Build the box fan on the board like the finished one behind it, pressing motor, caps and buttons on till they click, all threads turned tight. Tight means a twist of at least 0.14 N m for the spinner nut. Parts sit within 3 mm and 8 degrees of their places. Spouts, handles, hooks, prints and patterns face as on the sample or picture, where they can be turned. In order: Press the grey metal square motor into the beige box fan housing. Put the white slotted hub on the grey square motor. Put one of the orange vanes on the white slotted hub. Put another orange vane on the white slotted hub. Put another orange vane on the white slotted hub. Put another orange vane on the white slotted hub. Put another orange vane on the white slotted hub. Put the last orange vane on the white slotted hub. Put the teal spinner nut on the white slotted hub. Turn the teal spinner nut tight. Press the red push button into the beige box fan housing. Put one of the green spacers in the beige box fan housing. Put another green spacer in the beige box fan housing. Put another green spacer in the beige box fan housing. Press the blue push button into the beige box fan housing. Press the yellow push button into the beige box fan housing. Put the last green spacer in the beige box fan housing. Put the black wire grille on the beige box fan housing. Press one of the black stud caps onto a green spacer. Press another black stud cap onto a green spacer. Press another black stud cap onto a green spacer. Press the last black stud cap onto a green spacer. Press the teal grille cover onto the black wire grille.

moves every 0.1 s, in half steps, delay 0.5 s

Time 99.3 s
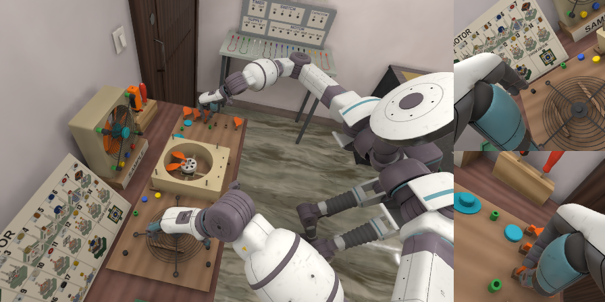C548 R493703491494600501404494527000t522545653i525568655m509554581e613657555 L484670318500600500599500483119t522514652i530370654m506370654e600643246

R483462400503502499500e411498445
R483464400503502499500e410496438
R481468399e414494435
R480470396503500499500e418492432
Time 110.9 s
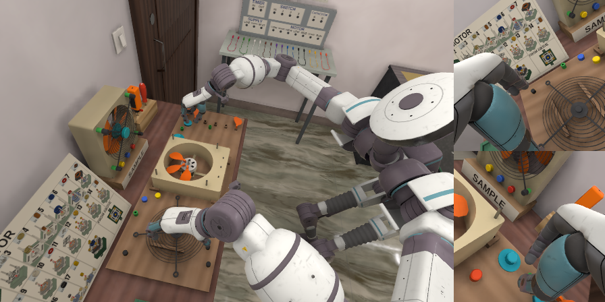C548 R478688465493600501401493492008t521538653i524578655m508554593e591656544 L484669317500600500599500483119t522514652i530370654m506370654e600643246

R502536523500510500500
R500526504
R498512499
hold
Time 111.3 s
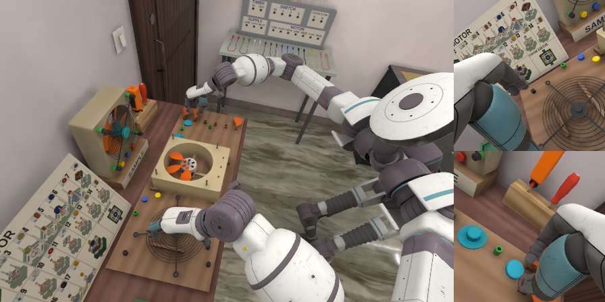C548 R479694487494600501402494517008t521538653i524578655m508554593e601658550 L484669318500600500599500483119t522514652i530370654m506370654e600643246

hold
hold
hold
R502508501500502500500
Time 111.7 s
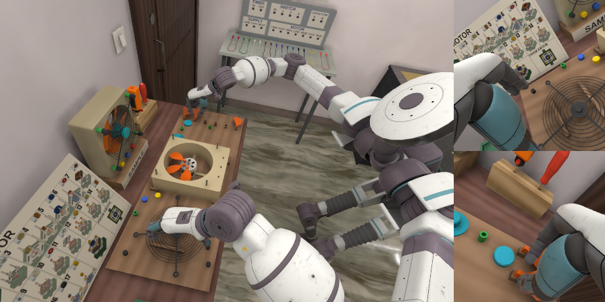C548 R480702494494600501403494525008t521538653i524578655m508554593e604658551 L484670318500600500599500483119t522514652i530370654m506370654e600643246

R504516502500504500500
R504522502500504500500
R502520501
R500514500
hold
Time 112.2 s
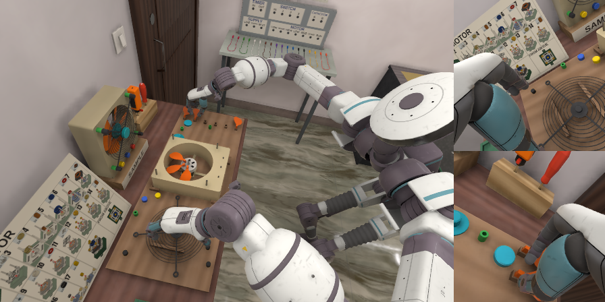C548 R480702494494600501403494525008t521538653i524578655m508554593e604658551 L484669318500600500599500483119t522514652i530370654m506370654e600643246

hold
Rt500501500i500497500
Rt500505500i500494500
Ri501493500
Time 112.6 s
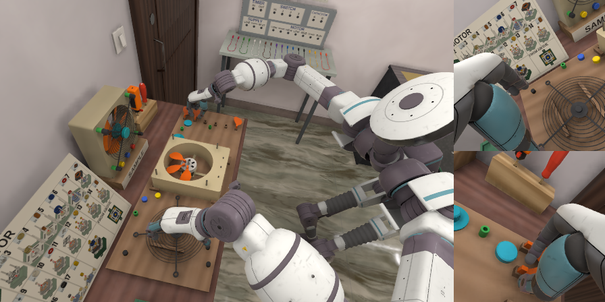C548 R480706494494600501404494527008t521538653i524578655m508554593e604659551 L484669318500600500599500483119t522514652i530370654m506370654e600643246

Rt500504500i501493500
Rt500504500i501493500
Rt500504500
R500500500t500504500i500499499
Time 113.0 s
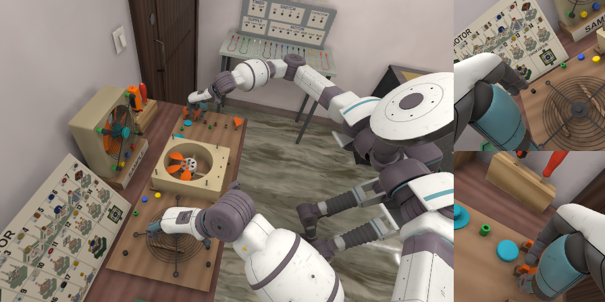C548 R480706494494600501404494527006t522538653i524577655m508554593e604659551 L484669317500600500599500483119t522514652i530370654m506370654e600643246

Rt500501499i501494498
Rt500504498i501490497m500500499
Rt501507497i502487496m501499496
Rt501509497i502486496
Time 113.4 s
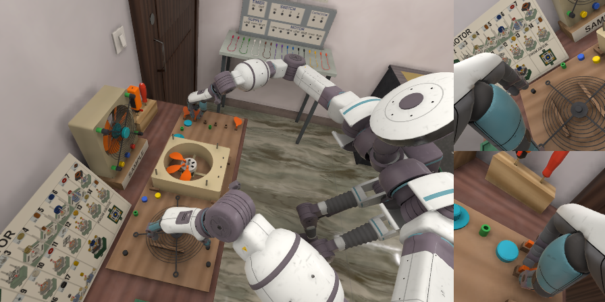C548 R480706494494600501404494527000t522544653i524570656m508554593e604659551 L484669317500600500599500483119t522514652i530370654m506370654e600643246

Ri502487496m500500496
Rm500500496
Rm500500496
Rm500500496
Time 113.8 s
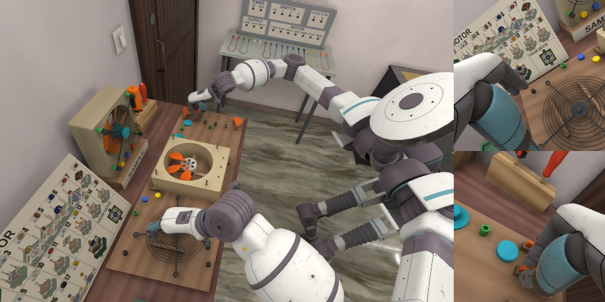C548 R480706494494600501404494527000t522545653i524569656m508554592e604659551 L484670318500600500599500483119t522514652i530370654m506370654e600643246

R502498501
R502488501m500500496
R502476496
R501464480m500501497
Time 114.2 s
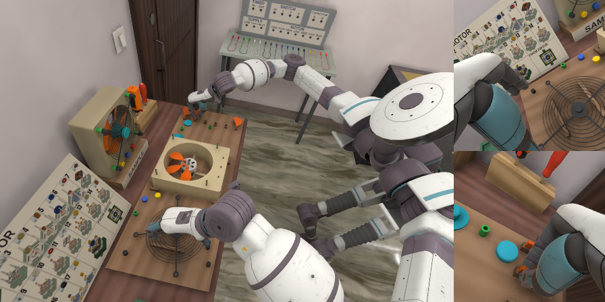C548 R480706494494600501404494527000t522545653i524568656m509554587e604659551 L484670318500600500599500483119t522514652i530370654m506370654e600643246

R501458458
R501454431503500499500
R500454411t501509498m500501498e444492470
R498456401503500499500e436490463
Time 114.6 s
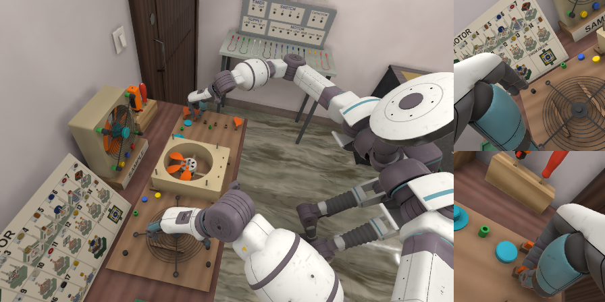C548 R480705494494600501404494527000t522545653i524568656m509554582e604659551 L484670318500600500599500483119t522514652i530370654m506370654e600643246

R500458397e430492456
R501462395503502499500e427494450
R498464396e427492446
R499468394503500499500e427492441
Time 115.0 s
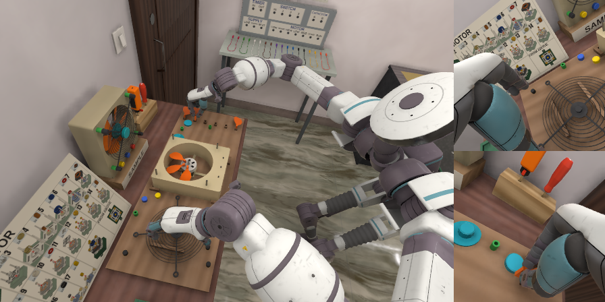C548 R480696483494600502404494527000t521544653i525567656m509555580e599658549 L484669318500600500599500483119t522514652i530370654m506370654e600643246

R501472395e427488435
R500474393503500499500
R500478393503500499500
R501486391503500499500e433492424
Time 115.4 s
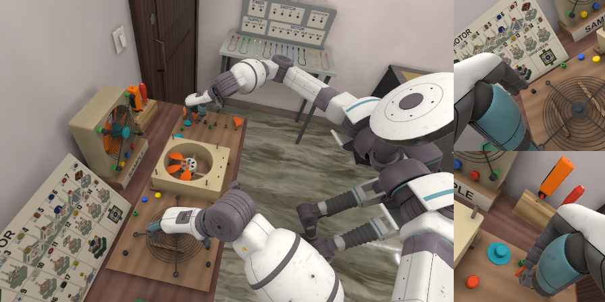C548 R480687461494600503404493528000t521544653i525567656m509555578e585656540 L484669318500600500599500483119t522514652i530370654m506370654e600643246

R499496394e438490422
R498516410503500499500e451500433
R499534430e465512449
R501542462e482518473
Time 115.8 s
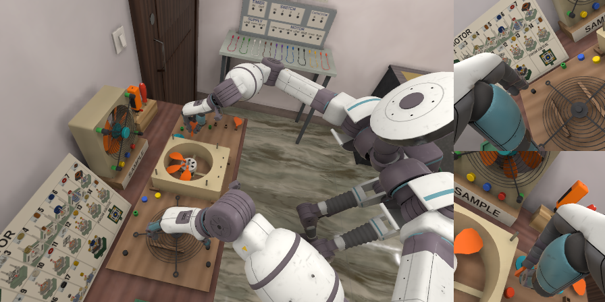C548 R480681438494600505404493528000t521544653i525567656m509555578e570654526 L484669318500600500599500483119t522514652i530370654m506370654e600642246

R502538487e496516494
R500520500
R501506503
hold
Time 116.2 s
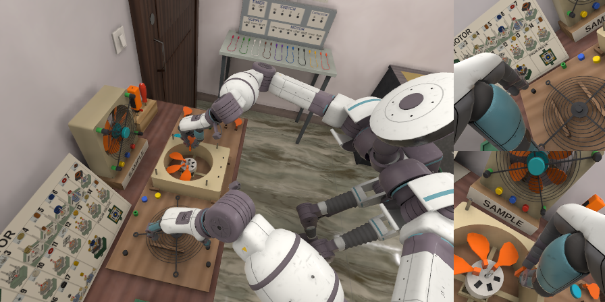C548 R480682417495600507404494528000t521544653i525567656m509555578e557653510 L484669317500600500599500483119t522514652i530370654m506370654e600642246

hold
hold
hold
R498502499500496500500t502510497i502490497
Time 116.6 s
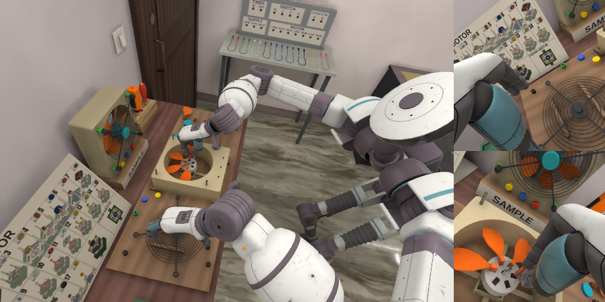C548 R480688414495600507404494528000t521544653i525567656m509555578e554656507 L484669318500600500599500483119t522514652i530370654m506370654e600642246

R494504499500492500500
R492506498499488497500
R496510500
R500512500
R500512500
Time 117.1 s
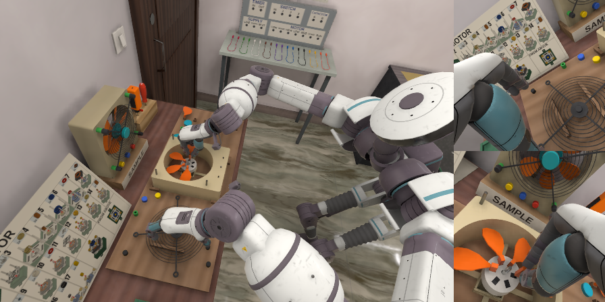C548 R480689414495600507404494528000t521544653i525567656m509555578e555656507 L484670317500600500599500483119t522514652i530370654m506370654e600642246

R500510500
R500512500
R500512500
R500512500
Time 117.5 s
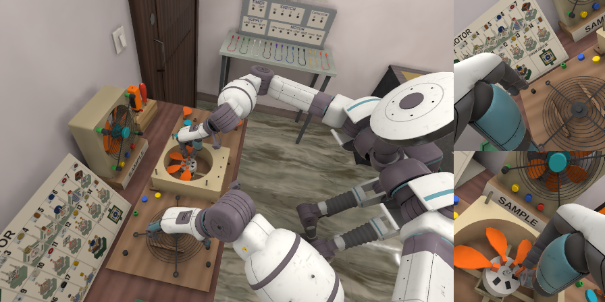C548 R479690414496600506402495521000t522545653i525568656m509555578e555657508 L484669318500600500599500483119t522514652i530370654m506370654e600642246

R500512500
R500512500
R500510500
R500506500
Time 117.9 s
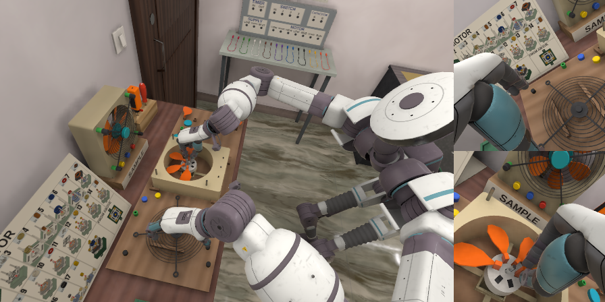C548 R479692414496600506402495522000t522545653i525568656m509555578e556658508 L484669317500600500599500483119t522514652i530370654m506370654e600642246

hold
hold
R496500498500484500500
R494500499500470500500e515496523
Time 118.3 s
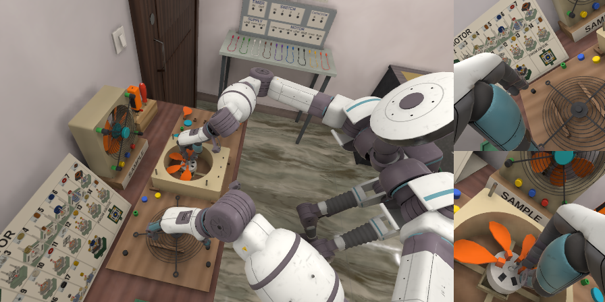C548 R479695414496600506402495521000t522545653i525568656m509555578e556660508 L484669317500600500599500483119t522514652i530370654m506370654e600642246

R493500501500466500500
R494500499500464500500
R492500498500464500500
R492500498498464499500
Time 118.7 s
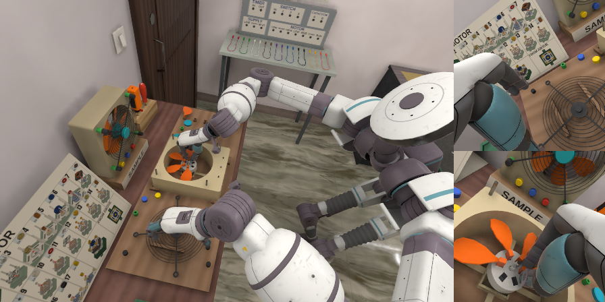C548 R479696414496600506402495521000t521545653i525568656m509555578e556660508 L484669318500600500599500483119t522514652i530370654m506370654e600642246

R493500496497464501500
R495502497497464501500e515498519
R495502497498466499500
R493500496498466499500
